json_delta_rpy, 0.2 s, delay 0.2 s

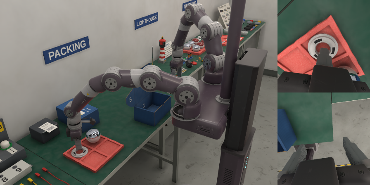R 365 -365 164, 1 -1 -100, 2 -100 1, 94. L 543 405 47, -1 1 -100, 68 -73 -1, 0. Base. Camera -308 1108 911, 49 -73 -47, -84 -54 -3

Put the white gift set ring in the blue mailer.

{"left": {"position": {"x": -0.4, "y": 0.0, "z": -3.5}}}
